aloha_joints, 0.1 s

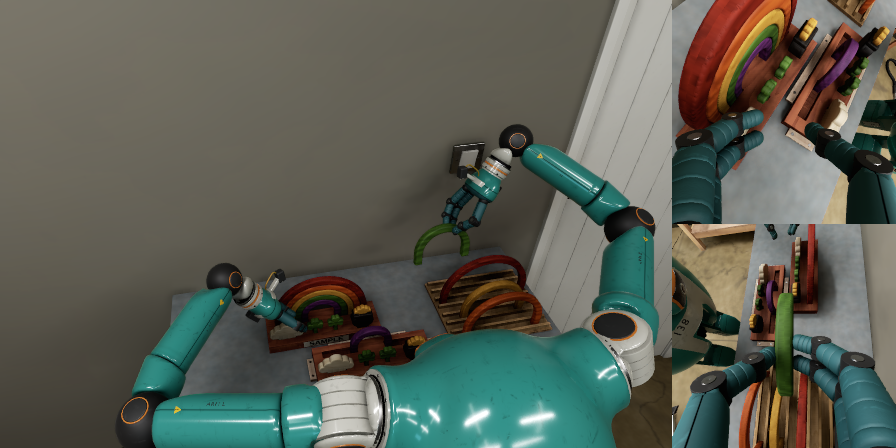R joints 87 62 -44 91 -56 92 -127, 448 -119 288, -18 57 -80, 98 11 -14, 11, tips 0 -14 144, 12 15 146, -12 14 147. L joints 25 81 -9 115 -69 73 -116, 388 277 113, 9 -58 -81, -86 -46 23, 40, tips 0 29 146, 12 -28 147, -12 -28 147. Torso joints 473. Base. Camera -372 332 1016, 76 -16 -63, -21 -98 -1
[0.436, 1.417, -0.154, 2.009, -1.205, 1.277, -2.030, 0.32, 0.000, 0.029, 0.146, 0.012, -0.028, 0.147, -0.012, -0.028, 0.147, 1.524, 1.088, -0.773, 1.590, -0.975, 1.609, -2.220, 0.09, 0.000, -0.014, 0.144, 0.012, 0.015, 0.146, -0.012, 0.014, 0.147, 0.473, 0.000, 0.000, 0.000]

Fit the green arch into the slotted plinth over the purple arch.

[0.435, 1.418, -0.153, 2.010, -1.204, 1.276, -2.030, 0.32, 0.000, 0.029, 0.146, 0.012, -0.028, 0.147, -0.012, -0.028, 0.147, 1.519, 1.033, -0.792, 1.736, -1.030, 1.486, -2.074, 0.00, 0.000, 0.014, 0.128, 0.012, -0.010, 0.133, -0.012, -0.012, 0.134, 0.473, 0.000, 0.000, 0.000]
